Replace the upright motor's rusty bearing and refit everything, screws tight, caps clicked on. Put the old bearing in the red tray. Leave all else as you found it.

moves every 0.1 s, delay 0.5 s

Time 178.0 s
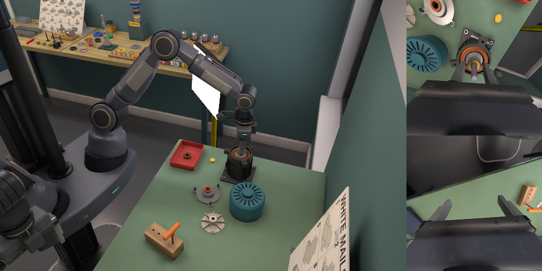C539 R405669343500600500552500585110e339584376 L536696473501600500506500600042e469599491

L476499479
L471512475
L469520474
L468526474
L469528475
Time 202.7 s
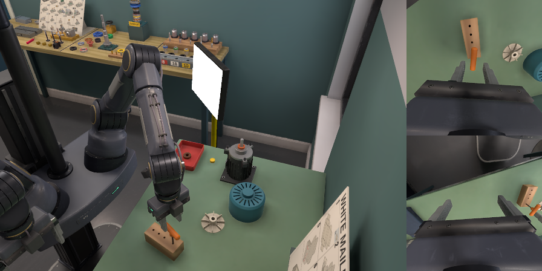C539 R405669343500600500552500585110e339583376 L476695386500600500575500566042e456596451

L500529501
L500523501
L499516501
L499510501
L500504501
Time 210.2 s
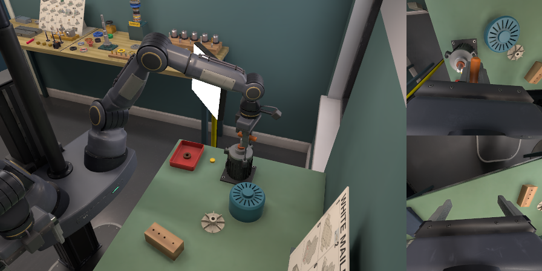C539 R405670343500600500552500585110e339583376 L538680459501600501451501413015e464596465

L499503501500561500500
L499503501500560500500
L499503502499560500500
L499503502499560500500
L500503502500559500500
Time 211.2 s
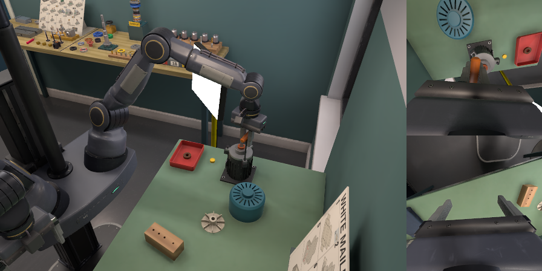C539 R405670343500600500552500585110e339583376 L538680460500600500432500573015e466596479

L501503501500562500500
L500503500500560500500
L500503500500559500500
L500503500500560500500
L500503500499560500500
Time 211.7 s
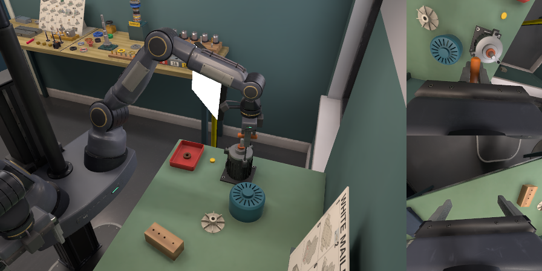C539 R405670343500600500552500585110e339583376 L538680460500600500526500597015e467597484

L500503500499561500500
L499503499500560499500
L499503499500560499500
L499503500499560500500
L499502500499557500500
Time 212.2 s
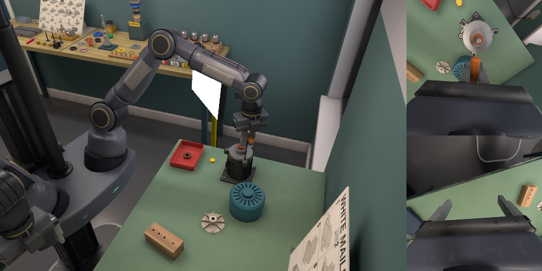C539 R405670343500600500552500585110e339583376 L539680460499600500600500509015e470600490

L499499500499536500500
L499495500500510500500
L500494500500478499500
L500496501500453499500
L499498502500442500500
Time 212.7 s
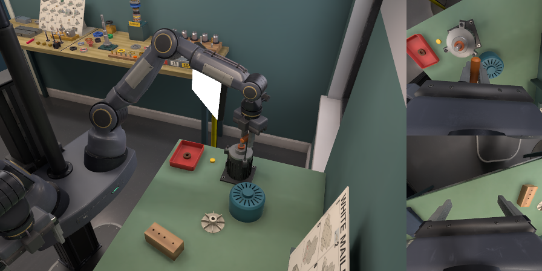C539 R405670343500600500552500585110e339583376 L538680459500600500555500416015e471602494

L499499502500440500500
L499499501500441500500
L499499501500441500500
L499499502500439500500
L499499502500439500500
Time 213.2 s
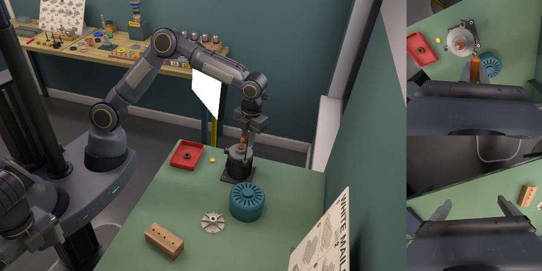C539 R405670343500600500552500585110e339583376 L539679460500600500586500449015e470600492

L498499501500440500500
L498499501500441500500
L498499501500441500500
L498500500500440500500
L497500500500441500500
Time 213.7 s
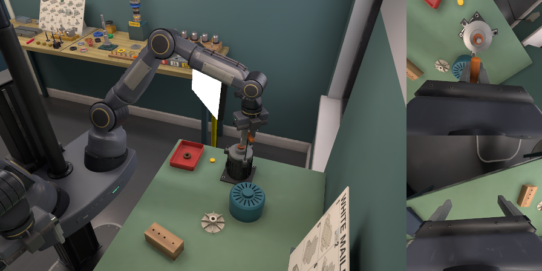C539 R405670343500600500552500585110e339583376 L539679460500600500584500555015e468598487

L497499500500440500500
L498499500500441500500
L498499499500440500500
L498499499500440500500
L498499499500441500500
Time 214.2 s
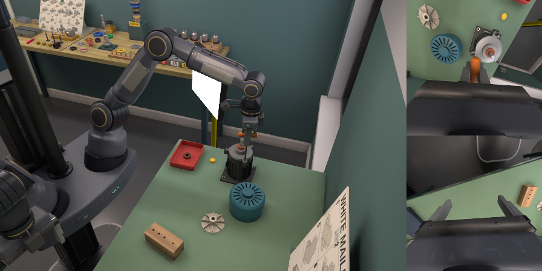C539 R405670343500600500552500585110e339583376 L538679460500600500488500599015e467596482

L499499500500441500500
L499499500500441500500e499500490
L499499499500439500500
L500500499500440500500
L500500499500439500500
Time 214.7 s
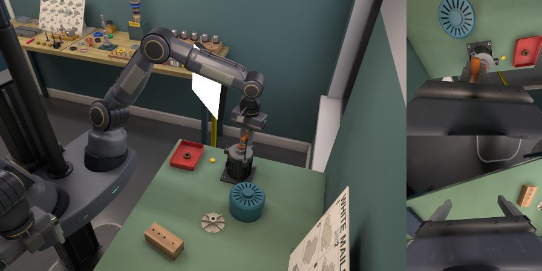C539 R405670343500600500552500585110e339583376 L538679460500600500406500533015e465595476

L500500500501444500500
L499502500501465500500
L499506500500487500500
L499505501
hold
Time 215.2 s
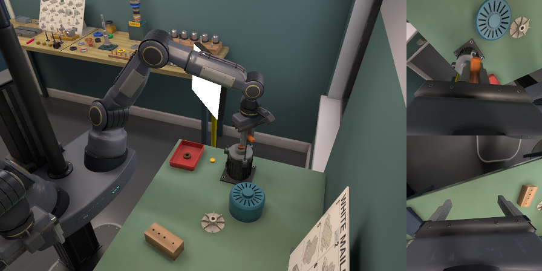C539 R405670343500600500552500585110e339583376 L538679459500600500421500439015e464595471

hold
L499501501500525500500
L499501501500550500500
L499501502499559500500
L499501502499560500500
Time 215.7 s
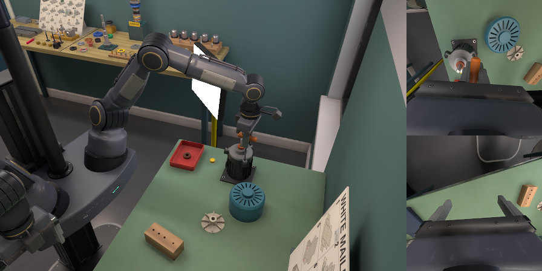C539 R405670343500600500552500585110e339583376 L538681459500600500453500412015e464596466

L499501502500561500500
L500501501500562500500
L500501501500561500500
L500501501499562500500
L500501501499561500500
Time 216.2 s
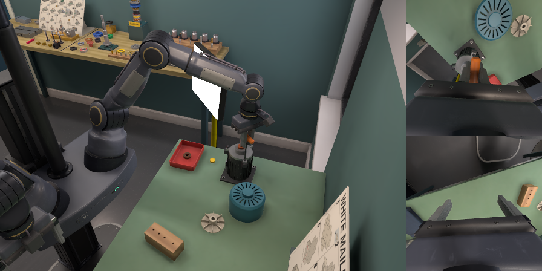C539 R405670343500600500552500585110e339583376 L538681460500600500405500470015e465596472

L500501501499561500500
L500501501500560500500
L500501501500561500500
L500501501499561500500
L500501501499561500500
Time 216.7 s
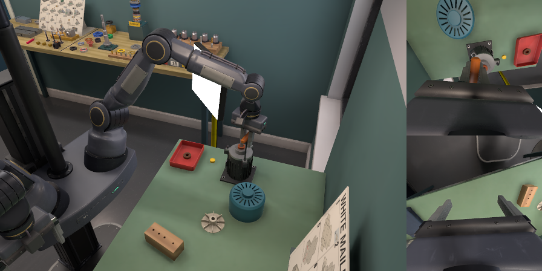C539 R405670343500600500552500585110e339583376 L538681460500600500424500565015e466596478

L500501500500561500500
L500501500500562500500
L500501500499562500500
L499501500499560500500
L499501500500560500500
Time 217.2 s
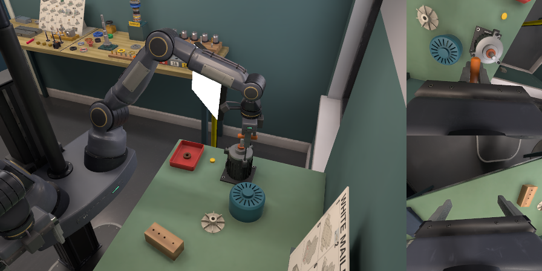C539 R405670343500600500552500585110e339583376 L538681460500600500534500594015e468598485

L499501500500562500500
L499501500500560500500
L499501500500561500500
L499501500500562500500
L499500500499557500500
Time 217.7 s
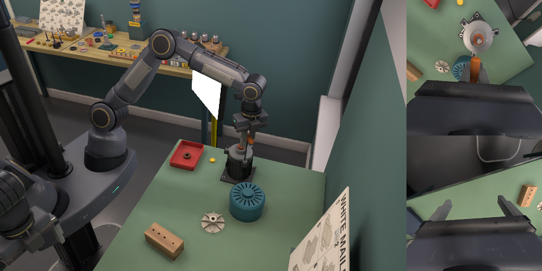C539 R405670343500600500552500585110e339583376 L539681460500600500599500511015e470600490

L499497501499537500500
L499493501500510500500
L499492501500478499500
L499496501500453499500
L499499501500442500500
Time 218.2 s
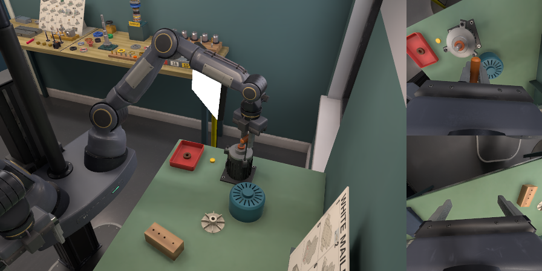C539 R405670343500600500552500585110e339583376 L538681459500600500556500417015e471602494

L500499500500440500500
L500499501500441500500
L499499501500440500500
L499499501500440500500
L498499501500440500500
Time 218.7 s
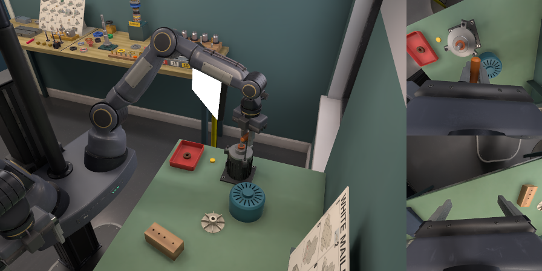C539 R405670343500600500552500585110e339583376 L538679460500600500587500450015e470600493

L498499501500440500500
L498499501500440500500
L498499500500439500500
L498499500500439500500
L499499500500439500500
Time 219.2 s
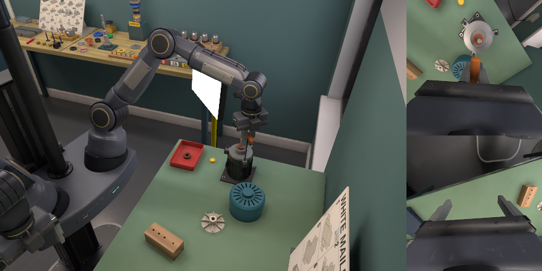C539 R405670343500600500552500585110e339583376 L539679460500600500583500556015e468598488

L499500500500441500500e499499493
L498499500500441500500
L498499500500439500500
L498499499500440500500
L499499500500440500500
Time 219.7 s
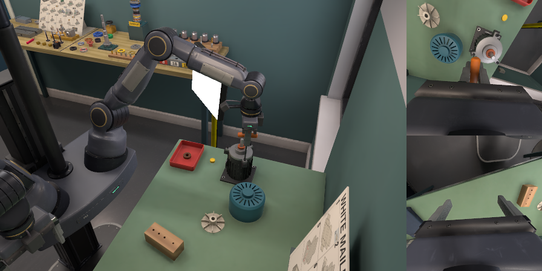C539 R405670343500600500552500585110e339583376 L538679460500600500498500600015e467597483

L499499500500440500500
L499499500500441499500
L499499500500440499500
L499499500500441500500
L500499500500440500500
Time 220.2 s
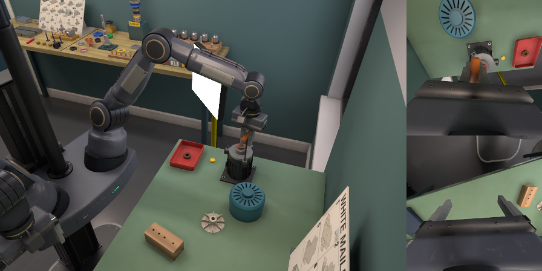C539 R405670343500600500552500585110e339583376 L538679460500600500409500542015e466596478

L500500500500444500500
L499503500500465500500
L499506500500487500500
L499505500
L499502501500500500500
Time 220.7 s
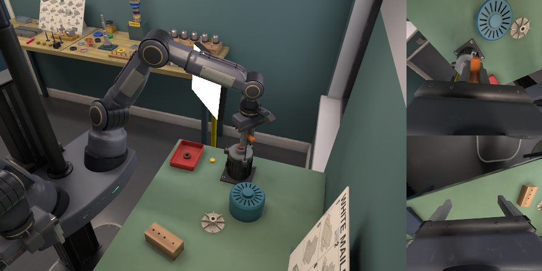C539 R405670343500600500552500585110e339583376 L538679460500600500429500429015e464596469

hold
hold
L499501501500525500500
L499501501500550500500
L499501501500559500500
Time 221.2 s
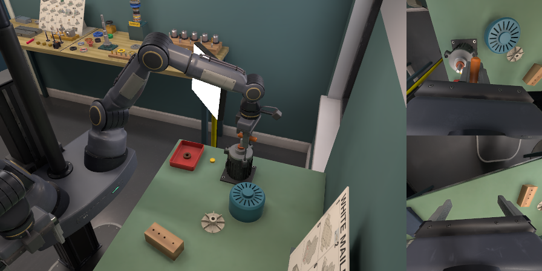C539 R405670343500600500552500585110e339583376 L538681459500600500455500411015e464596467

L499501501500560500500
L500501501499561500500
L500501501499562500500
L500501501499560500500
L500501501500561499500
L500501501499561499500
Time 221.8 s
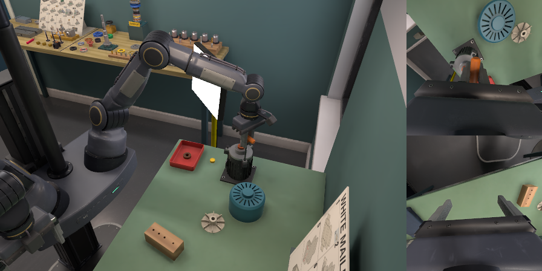C539 R405670343500600500552500585110e339583376 L538681459500600500409500458015e465596472

L500501501499562500500
L500501500500561500500
L500501500500562500500
L500501500499561500500
L500501500499562500500
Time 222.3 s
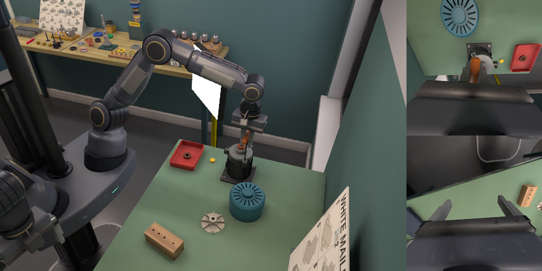C539 R405670343500600500552500585110e339583376 L538681460500600501422500563015e467596479

L499501500499561500500
L499501500499561500500
L499501500499562500500
L499501500499561500500
L499501500500560500500
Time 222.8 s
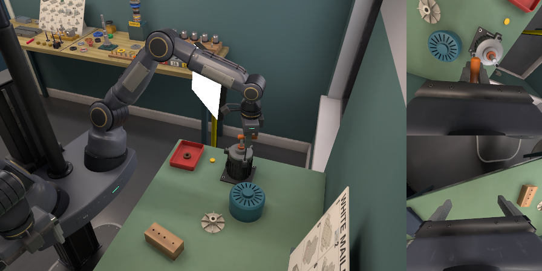C539 R405670343500600500552500585110e339583376 L538681460499600501522500598015e469598485

L499501500500561500500
L499501500500562500500
L499501500499560500500
L499501500499560500500
L499500500500557500500
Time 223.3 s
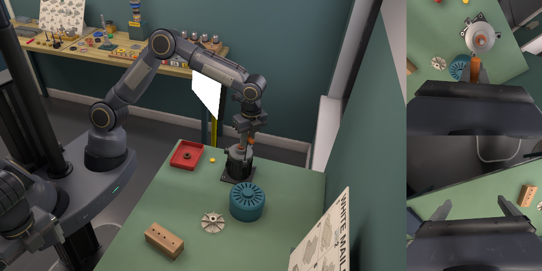C539 R405670343500600500552500585110e339583376 L538681460500600500597500524015e470600490

L499497500500536500500
L499493501500511500500
L499493501500478499500
L499496501500453499500
L499498500500442500500
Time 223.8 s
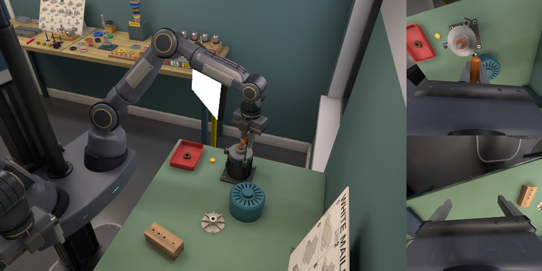C539 R405670343500600500552500585110e339583376 L538681460500600500565500424015e472602495

L499499500500441500500
L499499501500440500500
L499499501500441500500
L499499501500440500500
L499499500500441500500e499498494
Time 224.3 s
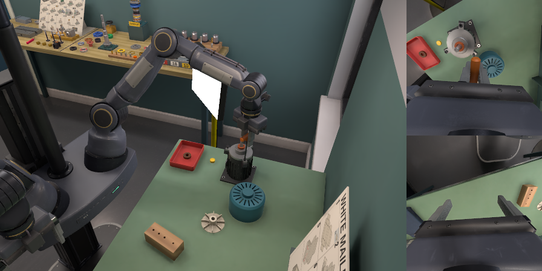C539 R405670343500600500552500585110e339583376 L538679460500600500575500434015e470601494

L498499500500439500500
L498499501500439500500
L498499500500440500500
L499499500500441500500
L499500500500439500500
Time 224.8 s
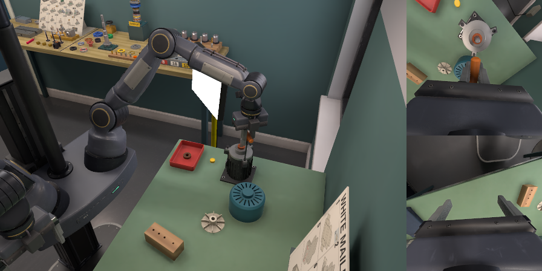C539 R405670343500600500552500585110e339583376 L538679460500600500588500547015e469598488

L499499501500440500500
L498499500500440500500
L498499500500440500500
L499499500500441500500
L499499500500439500500
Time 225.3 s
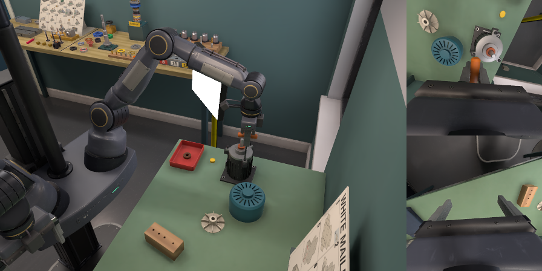C539 R405670343500600500552500585110e339583376 L538679460500600500497500600015e467597483

L499499500500440500500
L499499500500441500500
L499499500501440500500
L499499500501439500500
L500499500500441499500
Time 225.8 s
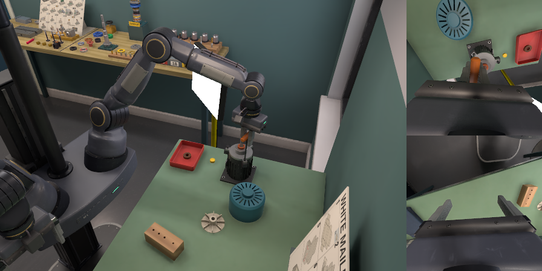C539 R405670343500600500552500585110e339583376 L538679460500600500409500541015e466596477

L500500500500444499500
L499503501500464500500
L499506501500487500500
L499505501
hold
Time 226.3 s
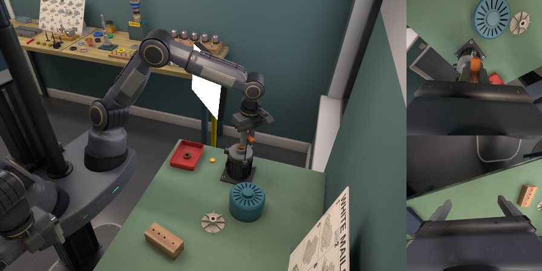C539 R405670343500600500552500585110e339583376 L538679460500600500423500437015e464596470

hold
L499501500500525500500
L499501501500550500500
L499501501500561500500
L499501501500561500500
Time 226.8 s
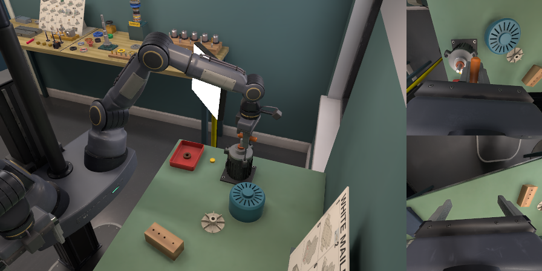C539 R405670343500600500552500585110e339583376 L538681460500600500457500410015e465596467

L500501501500560500500
L500501501500562500500
L500501501499562500500
L500501501499560500500
L500501501499562500500
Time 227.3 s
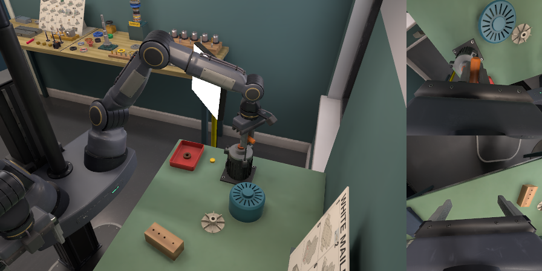C539 R405670343500600500552500585110e339583376 L538681460500600500410500457015e465596472

L500501500500561499500
L500501500500561499500
L500501500499560500500
L500501501499560500500
L500501500499561500500
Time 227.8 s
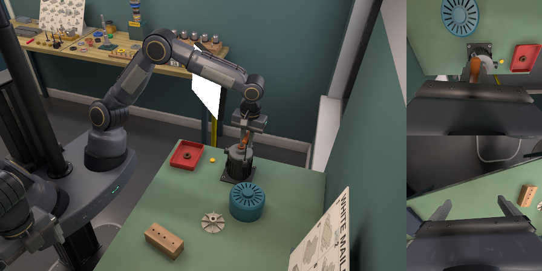C539 R405670343500600500552500585110e339583376 L538681460499600500421499562015e467597479

L500501500499561499500
L499501500499561500500
L499501500499561500500
L499501500500562500500
L499501500500561500500
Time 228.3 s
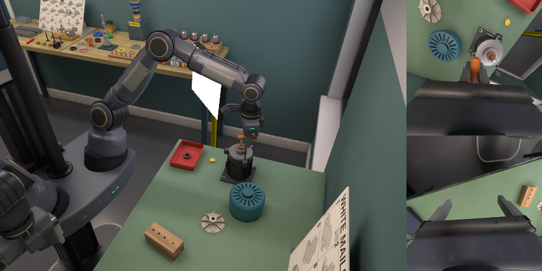C539 R405670343500600500552500585110e339583376 L538681460499600500520500598015e469598485

L499501500499560500500
L499501500499561500500
L499501500500561500500
L499501500500561500500e505508512
L499500500500558500500
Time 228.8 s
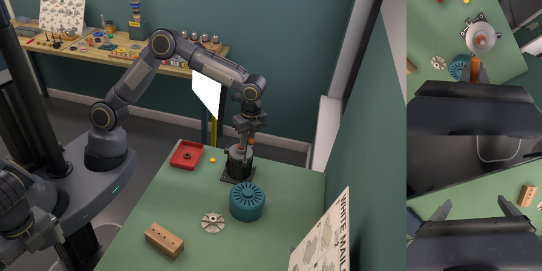C539 R405670343500600500552500585110e339583376 L538681460500600501594500535015e470599489

L499497501499536500500
L499493501499510500500
L499493501500478500500
L499496500501454500500
L499498500501443500500
